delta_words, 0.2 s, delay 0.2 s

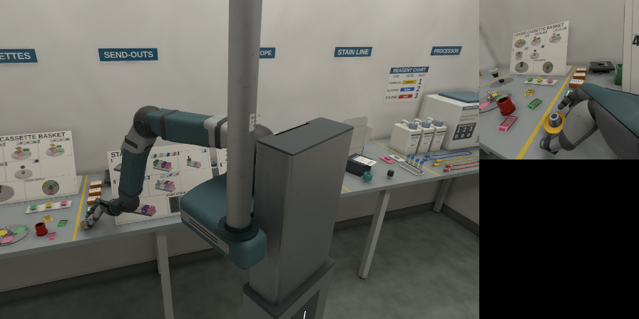R -578 765 995, -70 67 -26, -35 0 94, 43, tips 15 7 125, 15 86 125, 7 44 74. Base. Camera 796, 1 43 90, 100 -3 0

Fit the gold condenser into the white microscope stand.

R right 1 down 7 tipaway 0 close 5t500504500i500495500m500500500 B500500500
